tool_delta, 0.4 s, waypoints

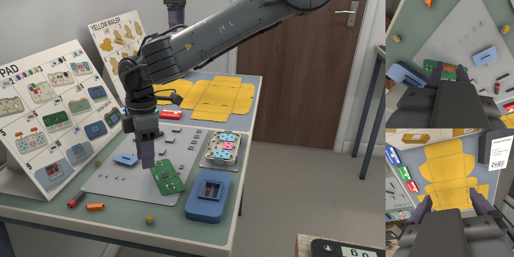R -59 213 1283, 0 100 0, 24 0 97, 94. L -110 412 661, 1 100 -4, -37 4 93, 37. Base. Camera 470, 0 45 89, 100 0 0

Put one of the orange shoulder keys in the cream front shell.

R500500500 L383529499504503549494
